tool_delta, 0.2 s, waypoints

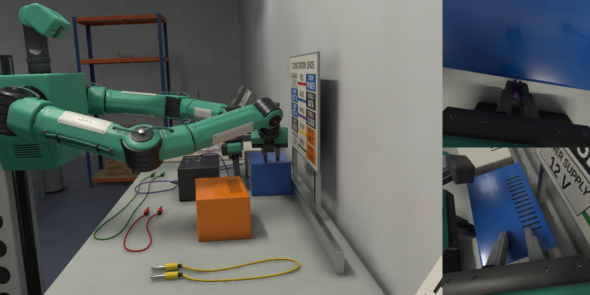R 153 284 1336, 12 75 65, 98 0 -18, 28. L 41 363 1407, 6 100 -1, -1 -1 -100, 13. Base. Camera 1210, -1 18 98, 100 4 0

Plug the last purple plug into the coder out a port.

R489498512500498501501 L506500501500500500488 B501501500
